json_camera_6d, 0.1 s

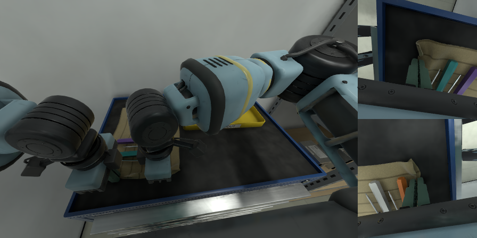R -45 144 336, 0 71 71, 11 70 -70, 4. L -175 156 324, 0 69 72, -11 -71 69, 2. Base. Camera 354, 0 -70 -72
{"right": {"position": [-0.045, 0.144, 0.336], "rotation": [0.994, -0.075, 0.081, 0.110, 0.704, -0.702], "gripper": 0.004}, "left": {"position": [-0.175, 0.156, 0.324], "rotation": [-0.994, 0.081, -0.071, -0.108, -0.715, 0.691], "gripper": 0.002}, "base": [0.000, 0.000, 0.000]}

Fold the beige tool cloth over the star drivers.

{"right": {"position": [-0.045, 0.134, 0.332], "rotation": [0.994, -0.080, 0.076, 0.110, 0.665, -0.739], "gripper": 0.006}, "left": {"position": [-0.176, 0.147, 0.320], "rotation": [-0.994, 0.077, -0.076, -0.108, -0.678, 0.727], "gripper": 0.001}, "base": [0.000, 0.000, 0.000]}
